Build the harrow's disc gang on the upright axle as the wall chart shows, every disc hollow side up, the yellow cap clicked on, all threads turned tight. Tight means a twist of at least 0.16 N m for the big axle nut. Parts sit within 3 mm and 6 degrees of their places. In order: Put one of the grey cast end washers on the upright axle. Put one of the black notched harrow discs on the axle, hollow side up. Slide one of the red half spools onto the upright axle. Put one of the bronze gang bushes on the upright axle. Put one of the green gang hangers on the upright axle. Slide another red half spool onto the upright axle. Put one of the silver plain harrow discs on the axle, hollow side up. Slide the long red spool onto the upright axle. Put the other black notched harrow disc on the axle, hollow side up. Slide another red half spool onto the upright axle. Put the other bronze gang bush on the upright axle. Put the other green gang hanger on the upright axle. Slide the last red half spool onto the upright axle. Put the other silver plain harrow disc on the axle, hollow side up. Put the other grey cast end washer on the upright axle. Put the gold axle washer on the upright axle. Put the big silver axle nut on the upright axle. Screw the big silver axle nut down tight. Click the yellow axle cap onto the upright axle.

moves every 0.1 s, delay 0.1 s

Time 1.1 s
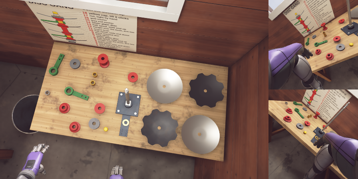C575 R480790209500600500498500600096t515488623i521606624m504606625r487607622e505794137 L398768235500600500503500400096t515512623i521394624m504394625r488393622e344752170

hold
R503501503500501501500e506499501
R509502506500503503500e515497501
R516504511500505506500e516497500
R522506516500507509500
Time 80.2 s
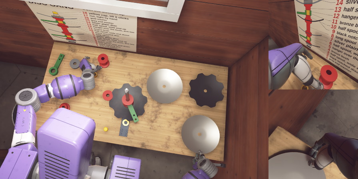C575 R598828241511569571489572432014t515533624i523561625m506561625r490540566e537773178 L444802371536582544577500437055t515501625i515405625m507457574r490459566e382744300

R502503517506500499500t500497500i500503500m500503500
R502500516507500498500t500496500i500504500m500507501
R502499514510500498500m500508501
R501497511514500498500m500508502
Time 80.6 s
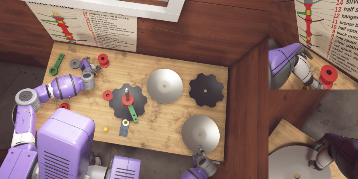C575 R599828247512561578491579440019t515529624i523565625m506562624r490540566e536775180 L444801371536582544577500437055t515501625i515405625m507457574r490459566e382744300

R501495508516500498500m500507502
R501495506515500498500
R501496505511501498500t500503500
R500497503506501498500t500505500m500499500
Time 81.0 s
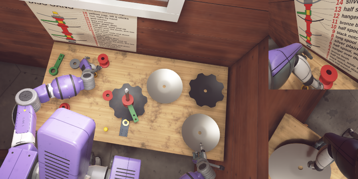C575 R600825250514545588492590456024t515529624i524568626m506569626r490540566e531778180 L444802371536582544577500437055t515501625i515405625m507457574r490459566e382744300

R500498502503500499500t500505500
R500499501t500505500m500498499
Rt500504500
Rt500504500
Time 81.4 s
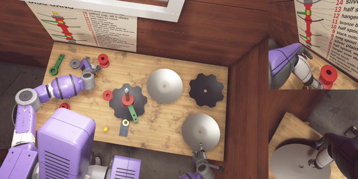C575 R600825251514542590493591458019t515534624i524568626m506569626r490540566e530778180 L444801371536582544577500437055t515501625i515405625m507457574r490459566e382744300

Rt500504500
Rt500504500
Rt500504500
Rt500504500
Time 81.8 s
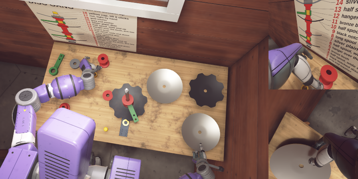C575 R600825251514542590493591458015t515539624i524568626m506569626r490540566e530778180 L444801371536582544577500437055t515501625i515405625m507457574r490459566e382744300

Rt500501500
Rt501508497i499493498m500494498r500500499
Rt502519490i498486496m500488495r500500497
Rt504530483i498481494m499483493
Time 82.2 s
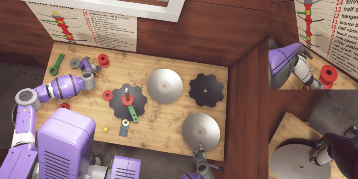C575 R600825251514542590493591458007t516545623i523566625m506567625r490540565e530778180 L444802371536582544577500437055t515501625i515405625m507457574r490459566e382744300

Rt503525484i498483494m499485493r500500497
Rt503523486r500500497
R500497499503500499500
R500495499507500499500i498484494r500500497
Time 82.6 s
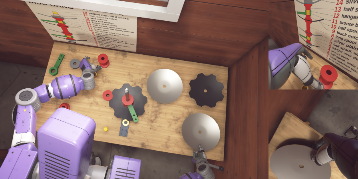C575 R600825251514542590493591459000t516551620i523563625m506563624r490540561e530778180 L444802371536582544577500437055t515501625i515405625m507457574r490459566e382744300

R500493499512500498500m500487494r500501497
R500491499516500497500
R499490498518500497500
R499488498519500497500m499487495r500501498
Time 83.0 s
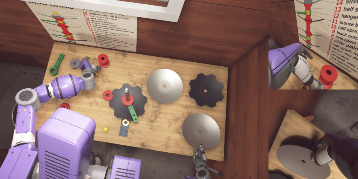C575 R600821251515524596496597477000t517549621i524563625m506563623r490541558e525780179 L444802371536582544577500437055t515501625i515405625m507457574r490459566e382744300

R499485500519499497500
R497479504519498497500
R491470508517494497500m499484494r500501499
R483461512511489498500
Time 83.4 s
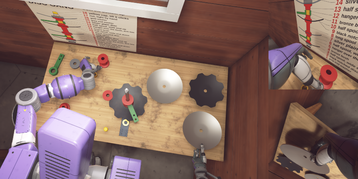C575 R598814252513499599499600502002t516548621i524564625m506565624r490542556e520783180 L444802371536582544577500437055t515501625i515405625m507457574r490459566e382744300

R479456516507486499500
R477454518505485500500
R477455518504485500500
R477454518504485500500
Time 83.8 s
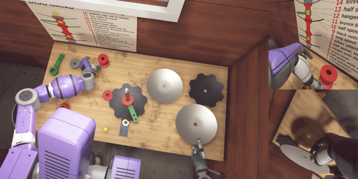C575 R587793259490493599499600507002t516548621i524564625m506565624r490543556e524780177 L444802371536582544577500437055t515501625i515405625m507457574r490459566e382744300

R477454518504484501500
R476454519504484501500
R476454519505484501500
R477455518505485501500
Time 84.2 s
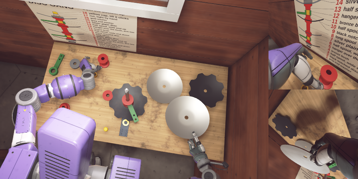C575 R576774267468491594497600508002t516548621i524564625m506565624r490543556e533775177 L444802371536582544577500437055t515501625i515405625m507457574r490459566e382744300

R477453519504485501500
R477454519504485501500
R477455519504485502500
R477455519504484502500
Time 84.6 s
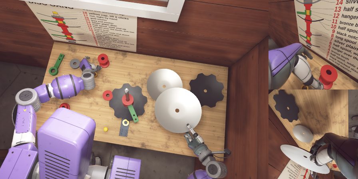C575 R565754275447489584494599509002t516548621i524564625m506565624r490543556e546768183 L444802371536582544577500437055t515501625i515405625m507457574r490459566e382744300

R477455519504485502500
R477455519503485502500
R474458519503485503500
R471465520503487503500
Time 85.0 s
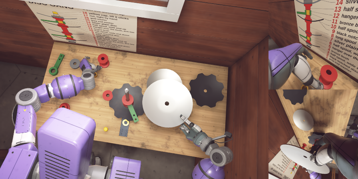C575 R554736283429488570491599508002t516548621i524564625m506565624r490543556e559757192 L444802371536582544577501437055t515501625i515405625m507457574r490459566e382744300

R468474521503489503500e514487520
R465483521503490502500
R465493519503492502500
R467499518503495503500
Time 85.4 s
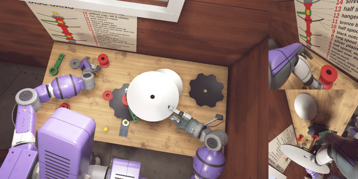C575 R538729292419487558490599507002t516548621i524564625m506565624r490543556e565749200 L444802371536582544577500437055t515501625i515405625m507457574r490459566e382744300

R466503518502496503500
R466504518502496502500
R467504517502496502500
R468503517502496503500t504526484i497482493m500485494
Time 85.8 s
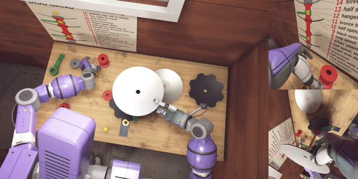C575 R523731299415487552489599506002t516548621i524564625m506565624r490543556e568744204 L444802371536582544577500437055t515501625i515405625m507457574r490459566e382744300

R473503515502496503500
R480502511
R489500506502499502500
hold
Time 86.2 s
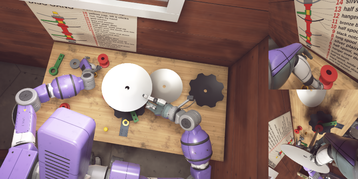C575 R515732304413487548489599506002t517548621i523564625m506566624r490543556e570739208 L444802371536582544577500437055t515501625i515405625m507457574r490459566e382744300

R499498501
R500499501502500504500
R499499501503500504500
hold
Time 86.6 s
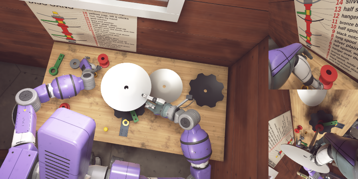C575 R514732304413486548488599506002t517548621i523564625m506566624r490543556e570739209 L444802371536582544577500437055t515501625i515405625m507457574r490459566e382744300

hold
R500500499502500503500
R500505498
R499508498
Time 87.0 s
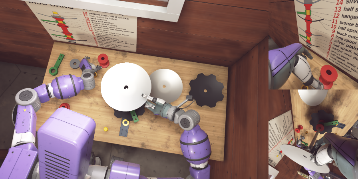C575 R514733304413485548487599508002t517548621i523564625m506566624r490543556e569740209 L444802371536582544577500437055t515501625i515405625m507457574r490459566e382744300

R499508499501500503500
R499508500
R499508500
R499507500
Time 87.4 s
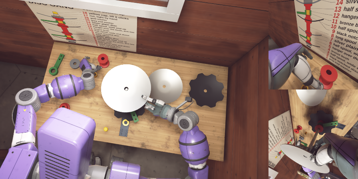C575 R514738303414485548486599507002t517548621i523564625m506566624r490543556e568743207 L444802371536582544577500437055t515501625i515405625m507457574r490459566e382744300

R499507500
R500506500
R500505500
R499503500
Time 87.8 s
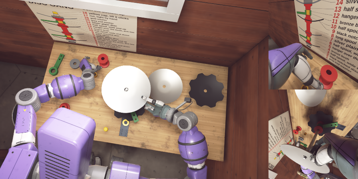C575 R514741303414484548486599507002t517548621i523564624m506566623r490543556e567745207 L444802371536582544577500437055t515501625i515405625m507457574r490459566e382744300

R499501500
hold
hold
R499497500
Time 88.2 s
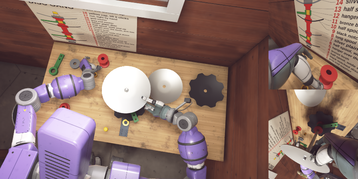C575 R514742303414485548486599507003t517548621i523564624m506566623r490543556e567746206 L444802371536582544577500437055t515501625i515405625m507457574r490459566e382744300

R499493500
R499490500
hold
R499498500502500503500
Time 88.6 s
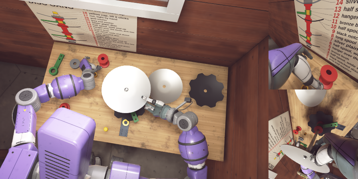C575 R514740303414485548487599507002t517548621i523564624m506566623r490543556e568744207 L444802371536582544577500437055t515501625i515405625m507457574r490459566e382744300

R500502500
R500504500
R500505500
R499506500
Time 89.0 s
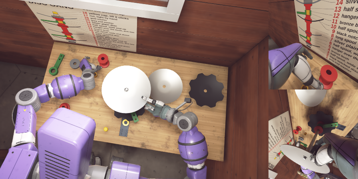C575 R514742303414484548486599508002t517548621i523564624m506566623r490543556e567745206 L444802371536582544577500437055t515501625i515405625m507457574r490459566e382744300

R499503500
hold
hold
hold
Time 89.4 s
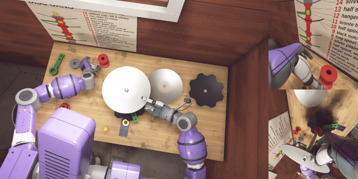C575 R514744303414484548486599507002t517548621i523564624m506566623r490543556e567746206 L444802371536582544577500437055t515501625i515405625m507457574r490459566e382744300

hold
hold
R499497500
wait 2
Rt503526485m499485495
hold
R499503500
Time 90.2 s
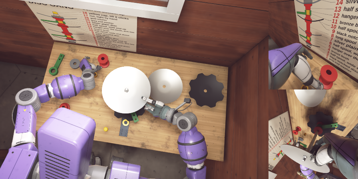C575 R514743303414484548486599507002t516548621i523564624m506566623r490543556e567746206 L444802371536582544577500437055t515501625i515405625m507457574r490459566e382744300

R499511500
R499523500
R499533500502500503500
R499542500502500504500 L503502503
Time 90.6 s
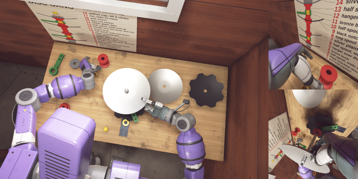C575 R514751303414484548486599508002t516548621i523564624m506566624r490543556e566749205 L444802371536582544577500437055t515501625i515405625m507457574r490459566e382744300

R499548500 L507506508
R498550500 L512510514t500496500i500505500
R498552499501500503500 L516514520500499499500e530504503
R498548499 L517517520t500496500
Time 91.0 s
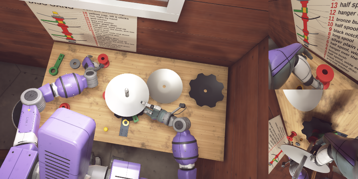C575 R515773303414482548485598508003t516548621i523564624m506566624r490543556e560759203 L448805376536582544577500437052t515499625i515408625m507457574r490459566e387746301

R499542500500500500500 L514518516t500493500i500506500r500500499
R498530500498500496500 L509519511501500500500t500499500i500502500r500501500
R498518500495500491500 L505517507t500496500i500505500
R499508500495500489500 L503511504t500497500i500505500r500500501
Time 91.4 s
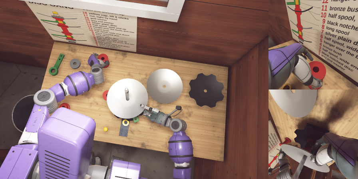C575 R514791303413492548493600504002t516549621i523565624m506566624r490543556e557764203 L453814382536582545578500437044t516494625i515413625m507457574r490460566e401750300

R500505499495500491500 L501505501
R499505499495500492500t501513494i499491498m500493498 Lt499500500i500501500
R500503500t500499500i500501500m500501500 Lt500489500i501511500m500500499r500500498
R500501500t500498500i500502500m500503500 Lt501479498i502522497m500500497r500500497
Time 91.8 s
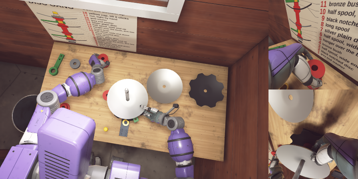C575 R514793303413506548505600497000t516550621i523564625m506564624r490543556e559760205 L454815383536582545578500437042t515493625i515415625m507457574r490460566e403750299

Rt500497500i500502500m500504500 Lt501472496i502528495
Rt500497500i500502500m500503500 Lm500500497r500500497
Rt500497500i500503500m500504500 Lt502471496i502529495m500500497r500500497
Rt500497500i500503500m500502500 Lm500500497
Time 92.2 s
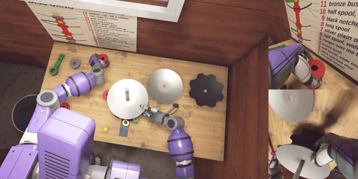C575 R514793303413506548505600497008t516546621i523568625m506569624r490543556e560760205 L454815383536582545578500437039t515491625i515417625m507457570r490460562e403750299

Rt500496501m500499500r500500501 Lm500500497r500500497
Rt500487502r500499505 Lm500500497
Rt500485503i501499501m500497501r500497506
Rt500487502i501498500m500498501r500497507 Lm500500497r500499497
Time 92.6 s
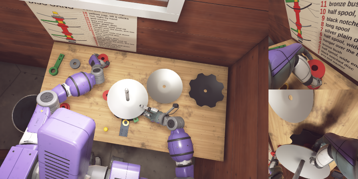C575 R514793303413506548505600497016t516538622i523570625m506568624r490542559e560760205 L454815383536582545578500437039t515491625i516418625m507457567r490460559e403750299

R501501500t500492502i501497501r500499505
Ri500498500r500500504
Lm500499498r500499499
Rt500499500
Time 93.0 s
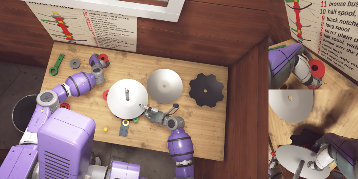C575 R514793303413506548505600497025t515527625i524567626m506567625r490540565e559760205 L454815383536582545578500437039t515491625i516418625m507456564r490459557e403750299

hold
Lm500499500r500499499
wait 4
R507499496 L500491500
R516498491t500503500i500497500m500497500 L500480499
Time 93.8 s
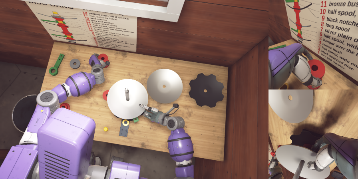C575 R515793303413506548505600497025t515527624i524567625m506567625r490540566e559760205 L454815383536582545578500437040t515491625i515417625m507455563r490457555e403750299

R524495486t500505500i500495500m500495500 L502465498500502500500e485482508
R530492483500501500500i500495500 L504453494500504500500e480476510
R534489484499504498500t500509498i499496499m500496499 L507447487501508500500e474476508
R537487488498508496500t500501500i500499500m500499500e505483482 L511447481500512500500e473475506
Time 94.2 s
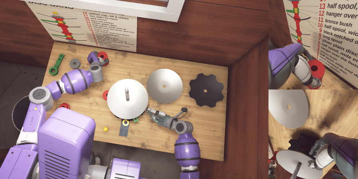C575 R526791297414506550505600497016t515531624i524562625m506562625r490540566e562755200 L455800381538582543575500434040t514491625i515418625m507455563r490457555e397744302

R533494494497511495500t500507498i500496499m500497499r500500499 L513450477500515499500e475474505
R531503499495515494500t500497501i501500501m500500501r500500501 L515450474500517499500t505471496i503528495
R528508502494516493500 L515453474500518500500
R528510503494516493500r500500501 L516451473500518500500
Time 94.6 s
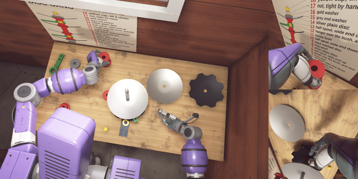C575 R543790296427518566514598488012t515534624i524561626m506561625r490540566e564748193 L462777369548582532555500417040t515491625i515418625m507455563r490457555e383732304

R526510503494516494500i500501500 L515452474500517500500e486475501
R526509504493517494500 L516451474500518500500e489473501
R527510504493517494500 L516451473499518500500e491474500
R527510504492517495500 L517451473500518499500e492475499
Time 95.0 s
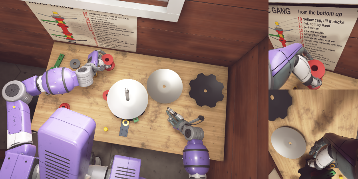C575 R555795299448531579517595474014t515532625i524562626m506561626r490540566e566744194 L469758357554582518533500405040t515491625i515418625m507455563r490457555e378722304

R527510504492516496500 L517451473500518499500e495475499
R527510504492516496500 L516452474500517500500e497476499
R526511504491516496500 L515452474500517500500e500476499
R526510504491517496500 L516452473500518500500e502478499
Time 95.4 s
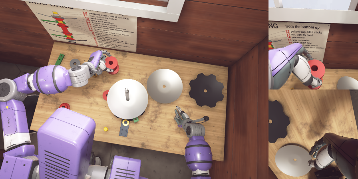C575 R566800300467542584515591461014t515532625i524562626m506561626r490540566e568740197 L475741346557582506510500401040t515491625i515418626m507455563r490457555e377714304

R526509504492517497500 L516455473499517500500e504479499
R527510505491517498500 L518459471499517499500e506479500
R527510505491516499500 L520470468500515499500
R527509507491516499500e487536521 L521478465500514499500
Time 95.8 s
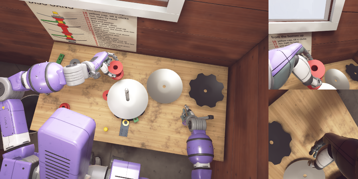C575 R581805303493555583505583445014t515532625i524562626m506561626r490540566e569742207 L485721331557582490482500402040t515491625i515418625m507455563r490457555e380704304

R526510506491516499500e480548524 L520492466500511500500
R526510506491516500500e479542531 L518499469500508500500
R526511506491517501500e481530536 L514503475499506500500
R526511506491517501500e484518540 L509501483500504500500
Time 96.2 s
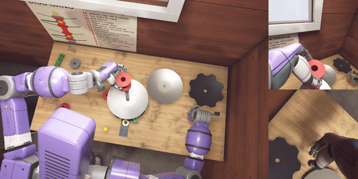C575 R592809305509565575492576435014t515532625i524562626m506561626r490540566e562756215 L492721318554582483470500405040t515491625i515418626m507455563r490457555e384702304

R525510506492516501500e488507539 L504500492500502500500
R523509506493514501500e491499538
R518507504494511501500e495495530
R512505502496508501500
